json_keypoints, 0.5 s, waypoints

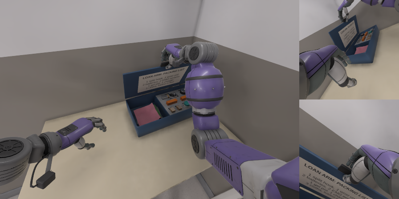R 651 -290 1076, 55 3 -83, 83 5 55, 30, tips 15 24 124, 21 69 125, 4 69 125, -13 70 122. L 450 79 922, 23 -25 -94, -63 70 -34, 50, tips 15 -14 124, 21 -79 125, 4 -79 125, -13 -79 122. Base. Head -20 41. Camera 169 -29 1310, 70 -26 -66, -34 -94 0
{"right": {"points": [585.0, -293.8, 1176.2, 630.1, -291.4, 1062.2, 672.2, -289.0, 1090.1], "thumb": [14.8, 23.8, 124.4], "index": [21.1, 69.2, 125.3], "middle": [4.1, 69.3, 125.3], "ring": [-12.8, 69.6, 122.0]}, "left": {"points": [422.8, 109.2, 1034.6, 428.0, 103.3, 909.9, 472.0, 54.5, 933.5], "thumb": [14.8, -14.4, 124.3], "index": [21.0, -78.9, 125.2], "middle": [3.9, -79.4, 125.5], "ring": [-12.7, -79.5, 121.9]}, "base": [0.0, 0.0, 0.000], "head": [-0.352, 0.722]}

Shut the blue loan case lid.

{"right": {"points": [554.7, -295.4, 1167.4, 600.3, -293.0, 1053.6, 642.1, -290.6, 1081.5], "thumb": [14.9, 24.4, 124.3], "index": [21.1, 69.3, 125.2], "middle": [4.1, 68.9, 125.3], "ring": [-12.9, 69.5, 122.0]}, "left": {"points": [421.9, 109.4, 1034.4, 427.4, 103.2, 909.7, 471.2, 54.3, 933.6], "thumb": [14.8, -14.3, 124.3], "index": [20.9, -79.0, 125.1], "middle": [4.0, -79.4, 125.5], "ring": [-12.7, -79.3, 121.9]}, "base": [0.4, -0.2, 0.000], "head": [-0.350, 0.723]}
